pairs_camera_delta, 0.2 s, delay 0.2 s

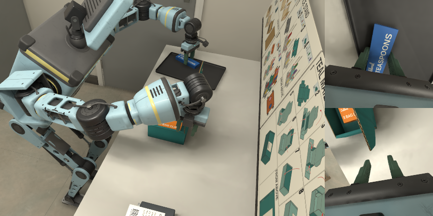R 81 76 967, -10 63 77, 95 29 -11, 42. L 149 -270 1580, -4 73 68, -66 49 -57, 44. Base. Camera 893, 4 -73 -68

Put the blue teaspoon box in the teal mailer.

R: position x=+0 y=+0 z=+0 | L: position x=+0 y=-42 z=-51 rotation rx=-0.1 ry=+1.4 rz=+1.4 grip=-11
